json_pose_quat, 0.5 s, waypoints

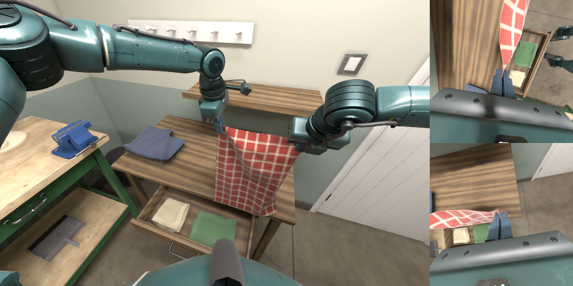R 461 -220 1141, 49 -11 -87, -22 -98 0, 2. L 540 10 1142, 12 -15 -98, -95 27 -16, 2. Base. Head 3 40. Camera 114 4 1440, 76 4 -64, 5 -100 0
{"right": {"position": [0.461, -0.220, 1.141], "rotation": [0.029, 0.961, -0.105, 0.256], "gripper": 0.002}, "left": {"position": [0.540, 0.010, 1.142], "rotation": [0.006, -0.596, 0.797, -0.096], "gripper": 0.002}, "base": [0.000, 0.000, 0.000], "head": [0.052, 0.700]}

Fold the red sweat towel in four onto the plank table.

{"right": {"position": [0.503, -0.219, 1.135], "rotation": [0.025, 0.957, -0.074, 0.278], "gripper": 0.000}, "left": {"position": [0.583, 0.011, 1.137], "rotation": [0.038, -0.590, 0.795, -0.138], "gripper": 0.000}}
